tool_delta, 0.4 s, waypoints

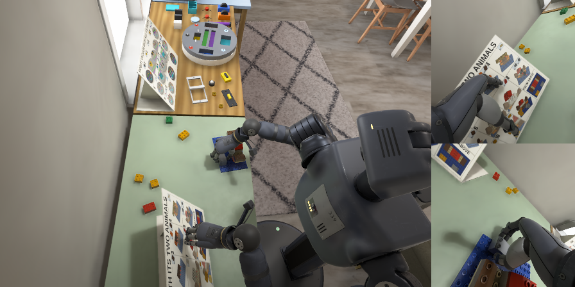R 116 1118 659, -1 100 0, -97 -1 -23, 35, tips 15 20 124, 24 70 125, 6 70 125, -10 43 56, -22 42 51. L 48 957 260, 0 100 0, 94 0 -34, 96, tips 15 12 123, 21 -106 124, 4 -106 125, -13 -107 122, -28 -104 102. Base. Camera 1159, 6 83 55, 100 -8 0

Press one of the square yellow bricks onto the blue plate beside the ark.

R501502492500500500508t500497500i500505500m500506500r500498508l501498506 L500500500 B500500500
